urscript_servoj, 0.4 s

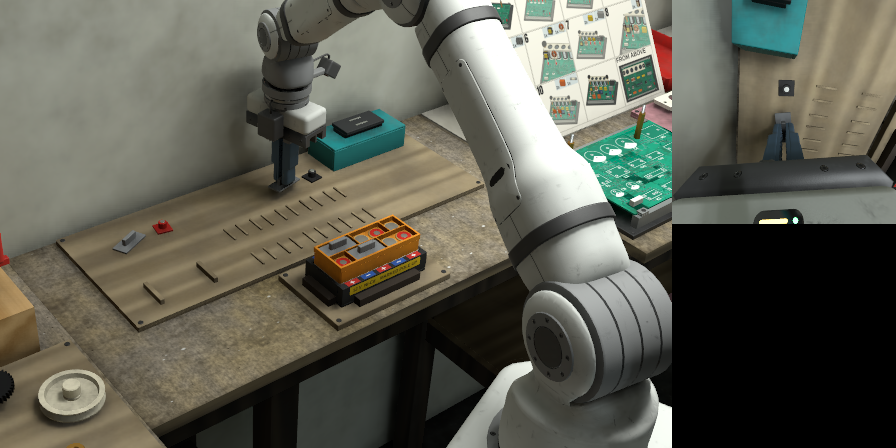R joints 31 50 77 0 52 66, 619 -329 31, 0 0 -100, -99 12 0, 5. Torso joints 463. Camera -92 792 848, 40 -72 -56, -86 -51 5
servoj([0.5324, 0.8800, 1.3500, 0.0031, 0.9115, 1.1536])
rq_move(243)
set_torso([0.463])

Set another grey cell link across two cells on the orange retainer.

servoj([0.5454, 0.6977, 1.5769, 0.0115, 0.9242, 1.2141])
rq_move(255)
